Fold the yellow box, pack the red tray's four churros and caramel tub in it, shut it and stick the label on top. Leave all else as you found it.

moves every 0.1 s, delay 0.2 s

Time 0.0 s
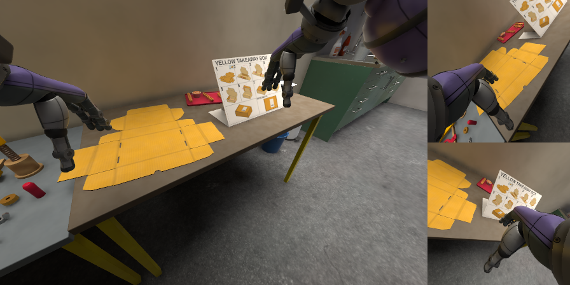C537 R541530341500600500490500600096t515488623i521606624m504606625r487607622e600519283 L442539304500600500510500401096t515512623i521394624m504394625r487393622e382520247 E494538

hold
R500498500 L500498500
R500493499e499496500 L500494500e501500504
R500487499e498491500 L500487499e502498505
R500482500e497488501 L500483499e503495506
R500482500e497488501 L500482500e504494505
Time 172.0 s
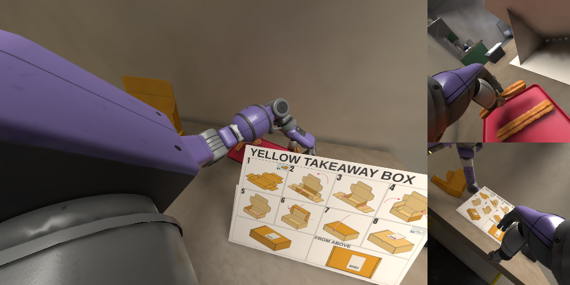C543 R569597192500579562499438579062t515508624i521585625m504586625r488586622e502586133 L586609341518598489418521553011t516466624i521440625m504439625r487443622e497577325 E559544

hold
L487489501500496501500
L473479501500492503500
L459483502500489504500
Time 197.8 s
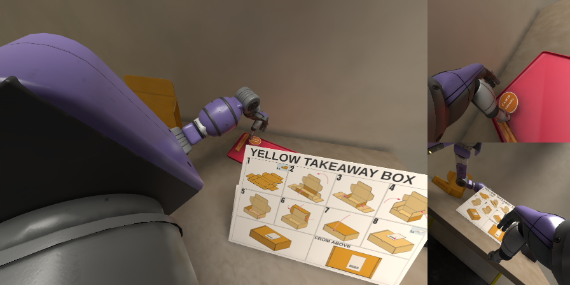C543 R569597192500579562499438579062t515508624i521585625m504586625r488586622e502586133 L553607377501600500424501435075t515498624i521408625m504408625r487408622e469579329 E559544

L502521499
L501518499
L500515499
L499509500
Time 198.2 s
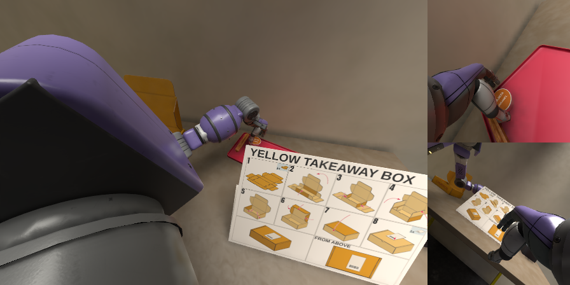C543 R569597192500579562499438579062t515508624i521585625m504586625r488586622e502586133 L554616377501600500424501435075t515498624i521408625m504408625r487408622e470582326 E559544

hold
L500500500
hold
Lt500496500i500502500m500503500r500502500
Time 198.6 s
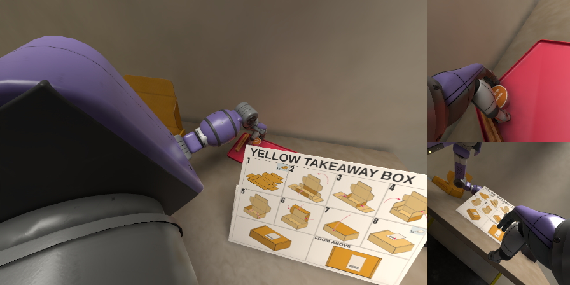C543 R569597192500579562499438579062t515508624i521585625m504586625r488586622e502586133 L553620376501600500424501435075t515498624i521408625m504408625r487408622e469583326 E559544

Lt500491500i500508500m500508500r500508500
Lt500487500i500512500m500512500r500512500
Lt500488500i500512500m500512500r500512500
Lt500489500i500511500m500511500r500511500
Lt500499500i500499500m500499500r500503500
Lt500494499i500499499m500499499
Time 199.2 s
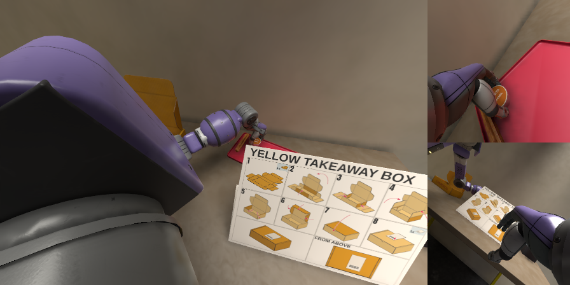C543 R569597192500579562499438579062t515508624i521585625m504586625r488586622e502586133 L553620376501600500424501435052t515487624i521421626m504420625r487420622e469583326 E559544

Lt500490499i500501500m500500499
Lt500491499i500503500m500503499
Lt500490499i500507499m500508499r500503500
Li499508499r500504500
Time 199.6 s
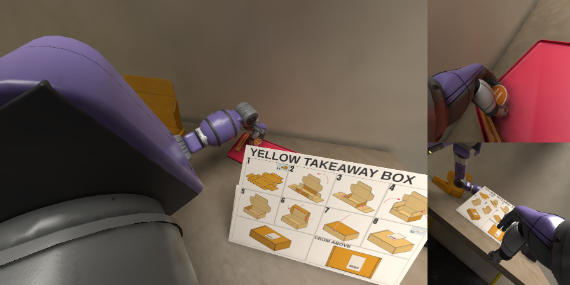C543 R569597192500579562499438579062t515508624i521585625m504586625r488586622e502586133 L553620376501600500424501435050t515484624i521420625m504417625r487422622e469583326 E559544

hold
Lt500489499
Li500505500
hold
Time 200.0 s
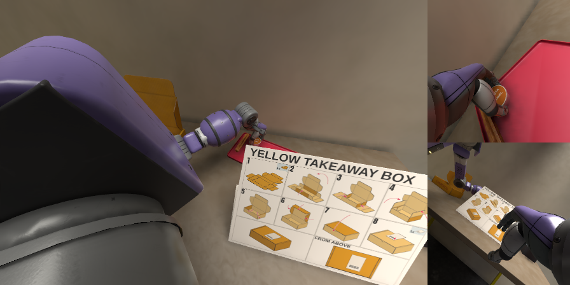C543 R569597192500579562499438579062t515508624i521585625m504586625r488586622e502586133 L553620376501600500424501435049t515485624i521422625m504420625r487425622e469583326 E559544

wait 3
L500498500
L500488500
L500476500
L500471500
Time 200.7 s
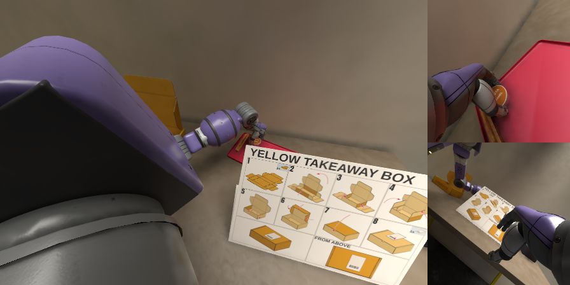C543 R569597192500579562499438579062t515508624i521585625m504586625r488586622e502586133 L553619376501600500424501435049t515485624i521422626m504420625r487425622e469582326 E559544

L500473500
L500483500
hold
L500499500
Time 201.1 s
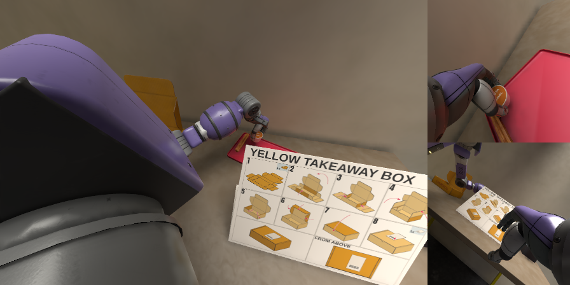C543 R569597192500579562499438579062t515508624i521585625m504586625r488586622e502586133 L554607376501600501424501435049t515485624i521422626m504420625r487425622e470579329 E559544

hold
L498498499
L489489495499499500500
L476480490498498499500
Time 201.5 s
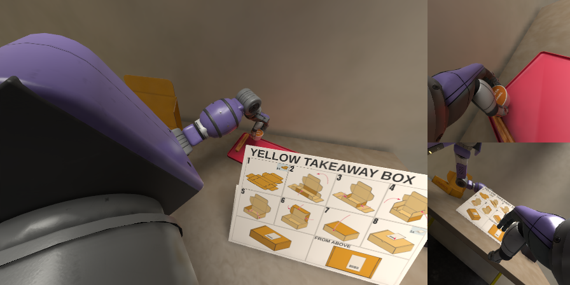C543 R569597192500579562499438579062t515508624i521585625m504586625r488586622e502586133 L553607376501600500424501435049t515485624i521422626m504420625r487425622e469579329 E559544

L463482484497498498500
L455489479496498498500e456502490
L452492478496497498500e455503484
L450493478495496498500e455503480
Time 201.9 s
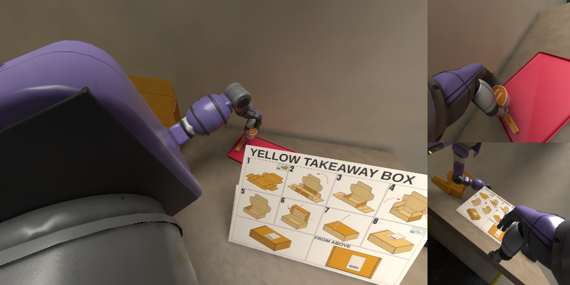C543 R569597192500579562500438579062t515508624i521585625m504586625r488586622e502586133 L539600370503600497426500432049t515485625i521422626m504420625r487425622e455578327 E559544

L451493478495497498500e460504476
L450494477495497499500e463507471
L451493478496497499500
L450493477495497499500
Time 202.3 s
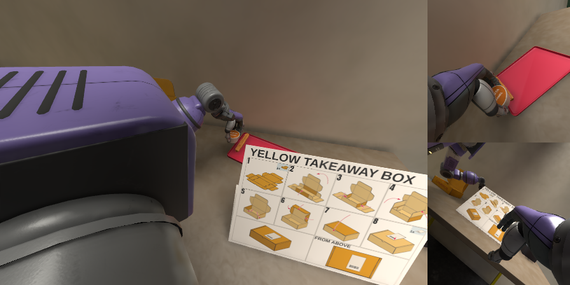C543 R569597192500579562499438579062t515508624i521585625m504586625r488586622e502586133 L518597360507599491430498429049t515485625i521422626m504420625r487425622e437581317 E559544

L451493478495497498500t499488498r500502500
L450494478495497498500
L449494479496497499500
L450494481496496499500
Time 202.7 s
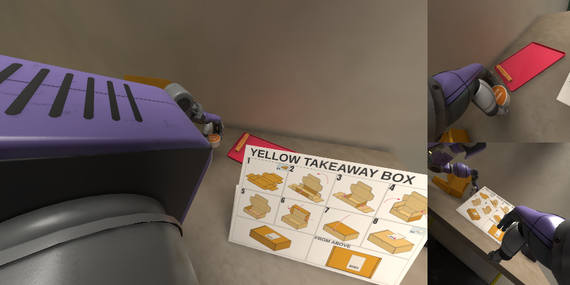C543 R569597192500579562499438579062t515508624i521585625m504586625r488586622e502586133 L496593351511598485433496426049t515485624i521422626m504420625r487425622e425584301 E559544

L449495487497495500500
L446496494498495501500
L447498505500494502500
L447499513502492503500e492497483
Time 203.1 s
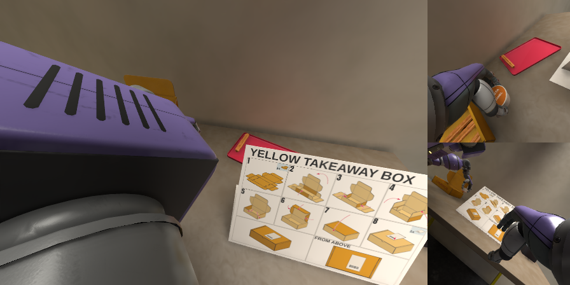C543 R569597192500579562499438579062t515508624i521585625m504586625r488586622e502586133 L474591345513598482438494422049t515485624i521422626m504420625r487425622e418584286 E559544

L449500517503492504500e494497489
L449500519504492505500
L450500519504492505500
L449500519504492504500
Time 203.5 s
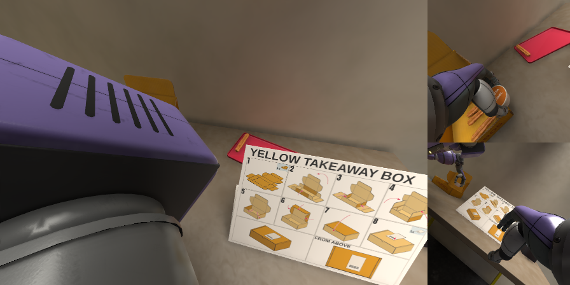C543 R569597192500579562499438579062t515508624i521585625m504586625r488586622e502586133 L452591352510599488448495415049t515485624i521422626m504420625r487425622e414582280 E559544

L450500519504492504500
L450500519504491505500
L451500520504491505500
L452502520504492505500
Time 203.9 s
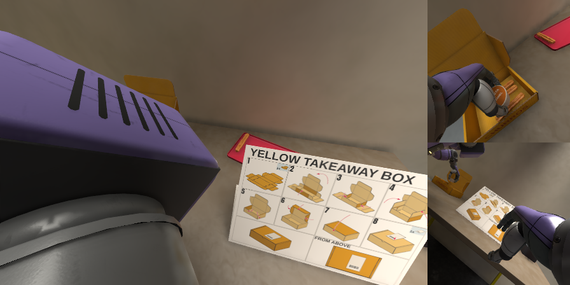C543 R569597192500579562499438579062t515508624i521585625m504586625r488586622e502586133 L430591361506600495459497409049t515485624i521422626m504420625r487425622e411579279 E559544

L462511522504493504500
L473523525503494503500
L487534527501496502500
L497539526501497501500
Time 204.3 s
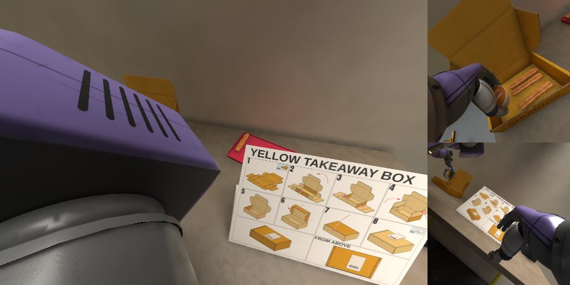C543 R569598192500579562499438579062t515508624i521585625m504586625r488586622e502586133 L413596371501600500469500405049t515485624i521422626m504420625r487425622e410577282 E559544

L502539520
L503536513e513513506
L502531506500499500500
L502525502
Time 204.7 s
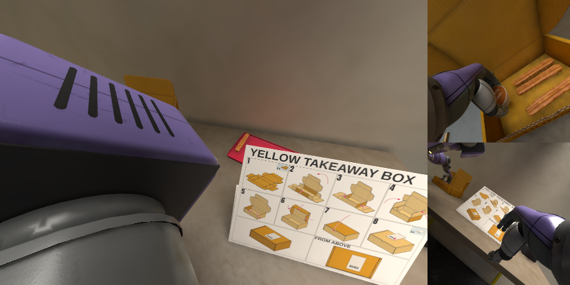C543 R569597192500579562499438579062t515508624i521585625m504586625r488586622e502586133 L412612380500600500472500404049t515485624i521422626m504420625r487425622e415581287 E559544

L501514500
hold
hold
hold
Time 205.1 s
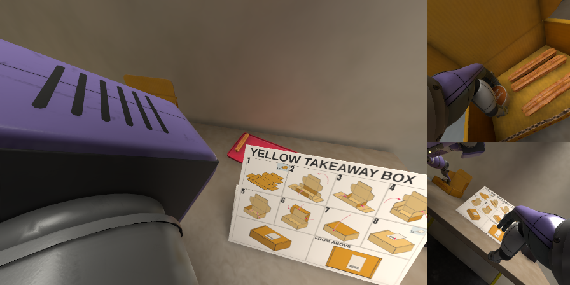C543 R569597192500579562499438579062t515508624i521585625m504586625r488586622e502586133 L413619380500600500473500404049t515485624i521422626m504420625r487425622e417583286 E559544

Lt500494500i500502500m501503500r500501500
L500500500t500501500i500501500m500501500r500501500
Li500499500m500499500r500499500
Lt500501500i500498500m500498500r500498500
Lt500501500i500497500m500497500r500497500
Lt500502500i500497500m500497500r500496500
Lt500508500i500491500m500492500r500488500
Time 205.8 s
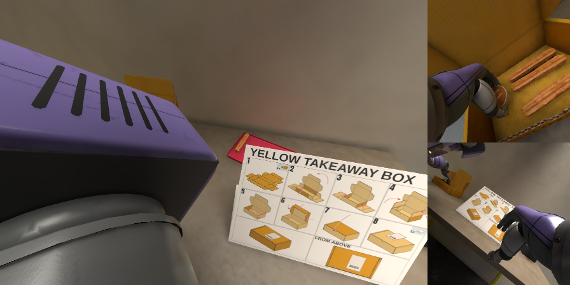C543 R569597192500579562499438579062t515508624i521585625m504586625r488586622e502586133 L413619380500600500473500404054t515488624i521420626m504417625r487423622e417583286 E559544

Lt500507500m500495500r500488500
hold
Lr501497499
hold
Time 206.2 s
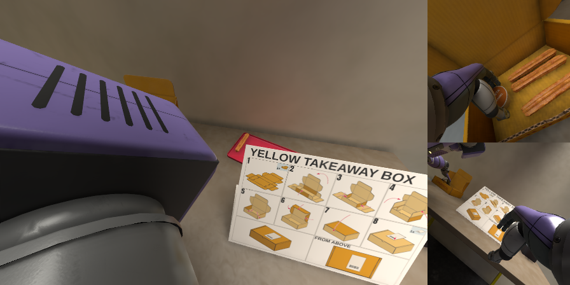C543 R569597192500579562499438579062t515508624i521585625m504586625r488586622e502586133 L413619380500600500473500404068t515495624i521412626m504411625r487411622e417583286 E559544

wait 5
L500491500
L500474500
L500462495500501500500
L499456487
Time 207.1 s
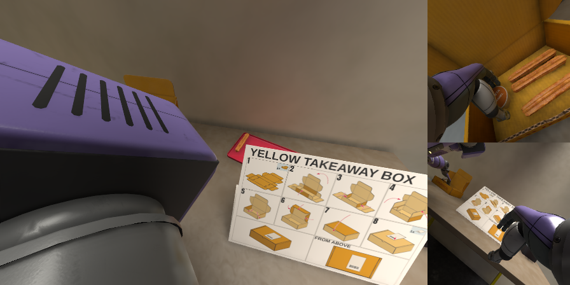C543 R569597192500579562499438579062t515508624i521585625m504586625r488586622e502586133 L413616380500600500473500404069t515495624i521411626m504411625r488411621e415582287 E559544

L499456478500502500500
L498456471500503500500
L499467476
L499484488499501500500
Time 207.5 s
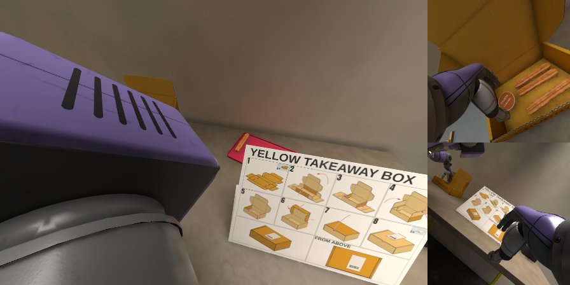C543 R569597192500579562499438579062t515508624i521585625m504586625r488586622e502586133 L412597374500600501470501405069t515495624i521411626m504411625r488411621e410577282 E559544

hold
hold
hold
hold
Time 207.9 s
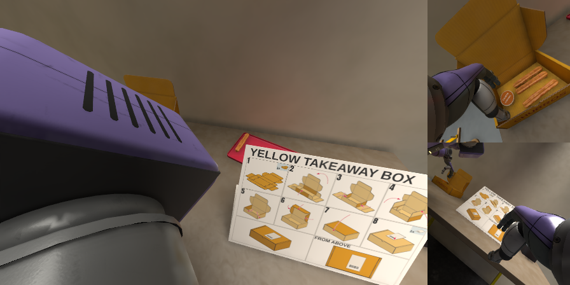C543 R569597192500579562499438579062t515508624i521585625m504586625r488586622e502586133 L412591369500600500469500405069t515495624i521411626m504411625r488411621e409575281 E559544

L520501488503507497500t500497500i500502500m500503500r500503500
L539502477506513493500t500492500i500507500m500508500r500509500e514522479
L545502473508515492500t500488500i500511500m500512500r500512500e519525476
L546502472508516492500t500489500i500511500m500512500r500512500e519522476
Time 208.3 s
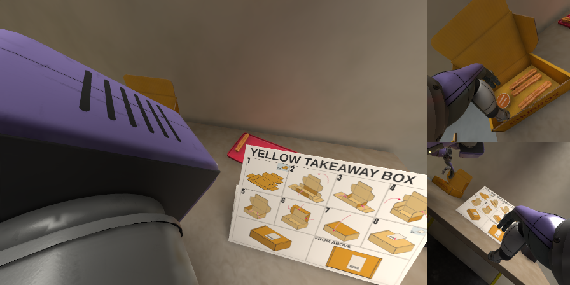C543 R569597192500579562499438579062t515508624i521585625m504586625r488586622e502586133 L420591364505600504460506408063t515492624i521414626m504414626r488414621e411580277 E559544

L547502472508516492500t500490500i500512500m500512500r500512500e520520476
L546503473507516492500t500491500i500506500m500505500r500505500e520519478
L545503473507516492500t500497500i500506500m500505500r500505500e522517479
L546503472507516491500t500497500e523516479
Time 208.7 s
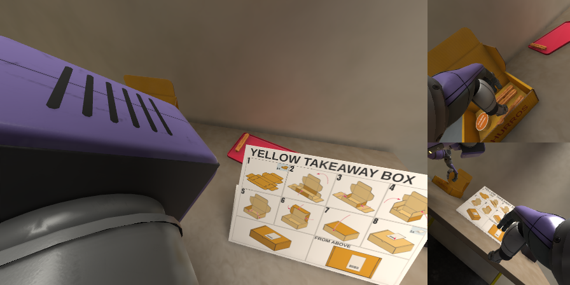C543 R569597192500579562499438579062t515508624i521585625m504586625r488586622e502586133 L440592352518597514442522422036t515479625i521428626m504429626r488429621e420589266 E559544

L547502473507516491500t500498499i500503499e524515480
L546503474507516492500t501489498i500507499m500504499e524514483
L547503478507517493500t500498500i500502500m500501500e522512488
L546503485506517495500t501494499i500504499m500502499e517509497
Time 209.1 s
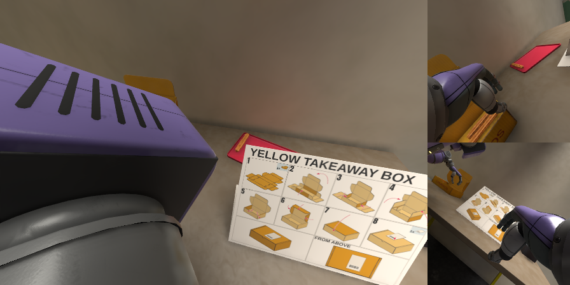C543 R569597192500579562500438579062t515508624i521585625m504586625r488586622e502586133 L460593340533593518429537440028t515475624i521432625m504432625r488431621e430595257 E559544

L544504496505518500500t500504501i500497500m500498500e510507514
L542505508504518504500
L538505517502517507500
L536504523502516509500
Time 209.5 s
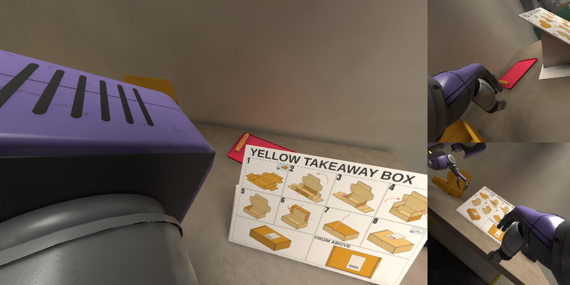C543 R569597192500579562499438579062t515508624i521585625m504586625r488586622e502586133 L480595338538591516416541464026t515474624i521433625m504432625r488431621e435599262 E559544

L535504525502515510500e500495555
L535504525502515511500e504493556
L535504526503515511500e507489556
L535505526503515510500
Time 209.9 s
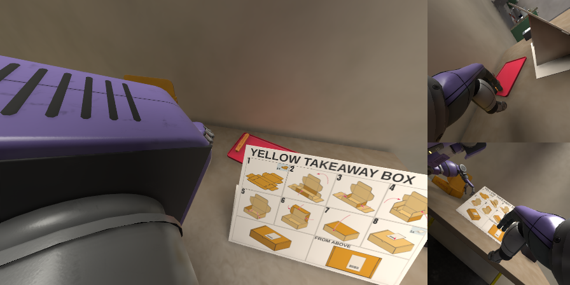C543 R569597192500579562499438579062t515508624i521585625m504586625r488586622e502586133 L495597348527596510405528487029t515475624i521432625m504431625r488431621e434597286 E559544

L535505525502515510500
L535504525502515510500
L535504525503516510500
L535505525503516510500e527476545
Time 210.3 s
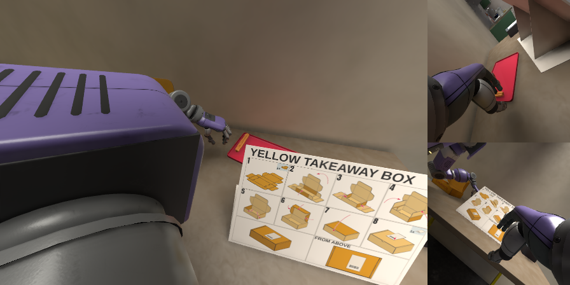C543 R569597192500579562499438579062t515508624i521585625m504586625r488586622e502586133 L510599358514599509401513510029t515475624i521432625m504431625r488431621e440588310 E559544

L535505524502515510500e533476540
L536505525502515510500e539475538
L535505525503515510500e544476532
L534506525503515509500
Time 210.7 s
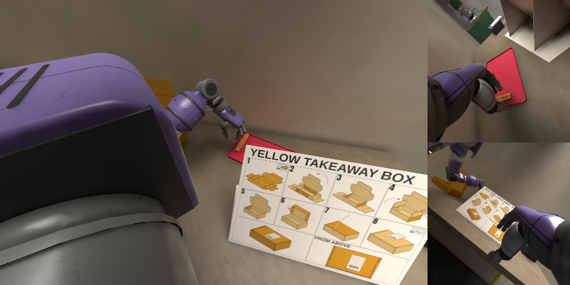C543 R569597192500579562499438579062t515508624i521585625m504586625r488586622e502586133 L525602369500599510406496533029t515475624i521432625m504431625r488431621e454577328 E559544

L529515520502512507500
L522524514502509506500
L512518506501505503500
L505506502
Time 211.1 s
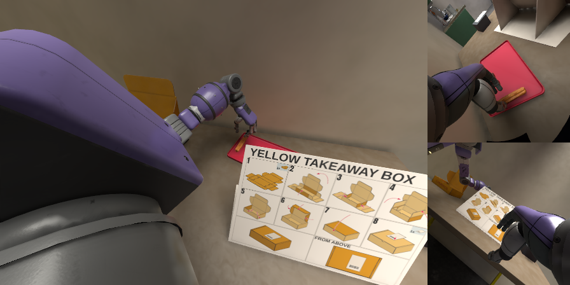C543 R569597192500579562499438579062t515508624i521585625m504586625r488586622e502586133 L536608378489598514415484550029t515475624i521432625m504431625r488431621e473570335 E559544

hold
hold
hold
hold
hold
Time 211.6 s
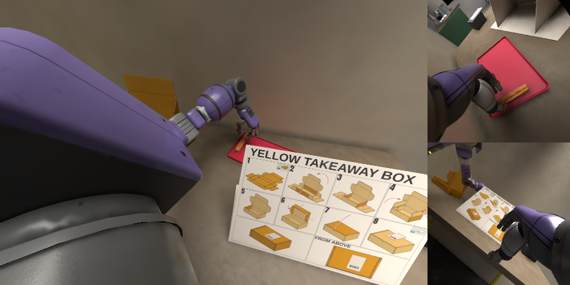C543 R569597192500579562499438579062t515508624i521585625m504586625r488586622e502586133 L538610379489598515415483551029t515475624i521432625m504431625r488431621e475570335 E559544

L500501500
hold
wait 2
L503513499499502500500
L506526499498503499500
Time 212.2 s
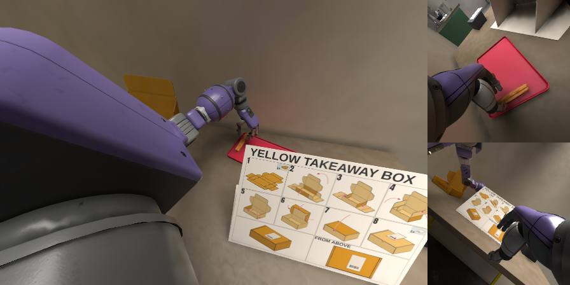C543 R569597192500579562499438579062t515508624i521585625m504586625r488586622e502586133 L538610379489598515415483551029t515475624i521432625m504431625r488431621e475570335 E559544

L505528499
L501522500
L499513500500500500500
L500505500
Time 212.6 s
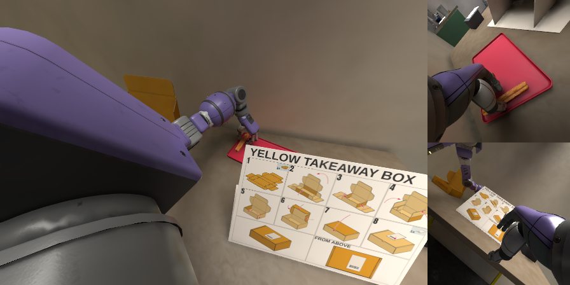C543 R569597192500579562500438579062t515508624i521585625m504586625r488586622e502586133 L539620378490599513417485553029t515475624i521432625m504431625r488431621e478572334 E559544

hold
hold
Li500499501
hold
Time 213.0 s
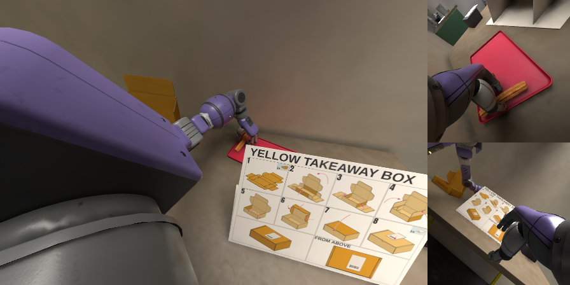C543 R569597192500579562499438579062t515508624i521585625m504586625r488586622e502586133 L539621378490599513417485553029t515476624i521432625m504431625r488431621e478572334 E559544

Lt500494500i500503500m500504500r500505500
Lt500495500i500505500
Lt500495500m500505500r500505500
Lt500495500i500504500m500505500r500505500
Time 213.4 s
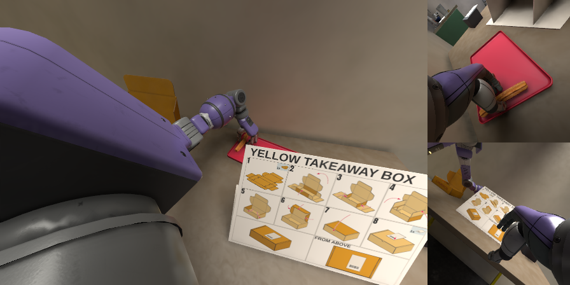C543 R569597192500579562499438579062t515508624i521585625m504586625r488586622e502586133 L539621378490599513417485553023t515472625i521435625m504434625r488434621e478572334 E559544

Li500504500m500505500
Lt500494500i500504500
Lt500494498i500504499m500501499r500505500
Lt501489497i499507498m500503499r500506500
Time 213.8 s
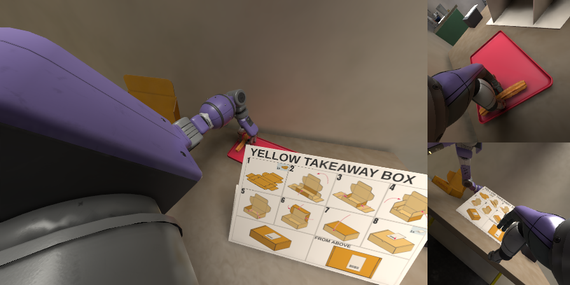C543 R569597192500579562499438579062t515508624i521585625m504586625r488586622e502586133 L539621378490599513417485553018t515471625i521438626m504439625r488439621e478572334 E559544

Lt502485496i499509498m500504499
hold
hold
Lt501489497r500502500
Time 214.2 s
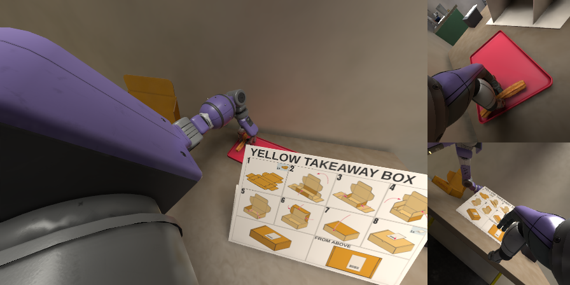C543 R569597192500579562499438579062t515508624i521585625m504586625r488586622e502586133 L539621378490599513417485553013t515467624i521440626m504440625r488444622e478572334 E559544

Lt501491498i500506498
Lt501493498i500505498
Lt500494499i500504499
Lt500494499m500502500
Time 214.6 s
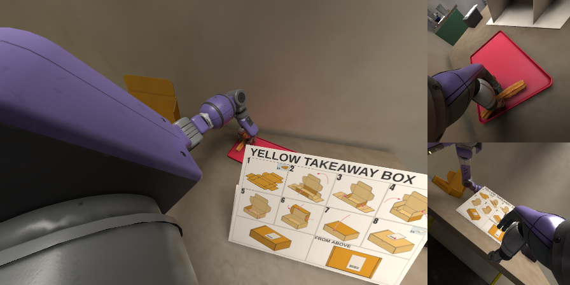C543 R569597192500579562499438579062t515508624i521585625m504586625r488586622e502586133 L539621378490599513417485553013t515468625i521440626m504440625r488445622e478572334 E559544

L500495500t500495499i500503499
L500484500r500502500
L500475500
L500471500
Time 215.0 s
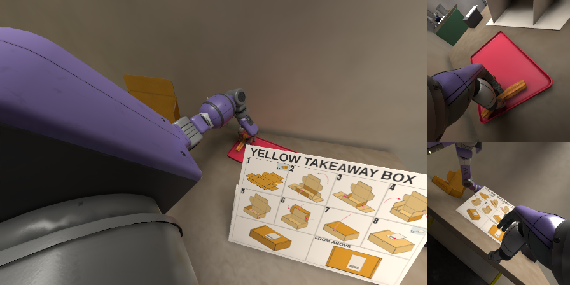C543 R569597192500579562500438579062t515508624i521585625m504586625r488586622e502586133 L539618378490599513417485553014t515469625i521440626m504440626r488446622e478572334 E559544

L500476500t500495499
L500487500
hold
hold
